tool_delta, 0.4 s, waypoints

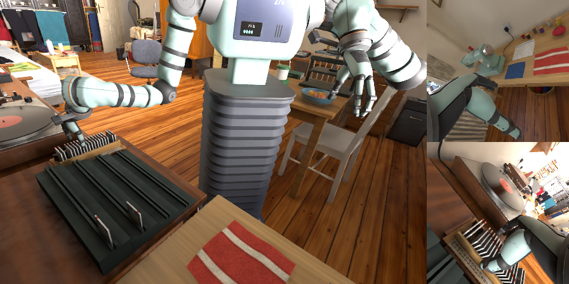R -406 377 571, 2 100 0, -84 1 54, 40, tips 12 4 104, 13 75 105, 5 37 58. L 312 157 462, 0 100 0, -13 0 99, 81, tips 13 10 103, 18 -89 104, 3 -90 105. Base. Camera 1217, 4 52 85, 100 -7 0

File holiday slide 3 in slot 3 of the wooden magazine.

R515430489512495432499t500501500i500501500m500500503 L500501500500500500500 B500500500
